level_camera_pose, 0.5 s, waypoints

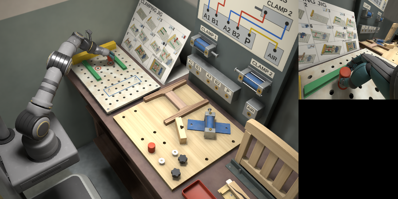R -219 992 1311, 25 82 52, 90 0 -43, 25, tips 11 20 104, 18 57 106, 3 57 105. Base. Camera 1078, 0 71 70, 100 0 0
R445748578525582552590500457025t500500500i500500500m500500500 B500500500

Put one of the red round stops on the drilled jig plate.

R445749577524583551590500457010t504520494i499485496m500495499
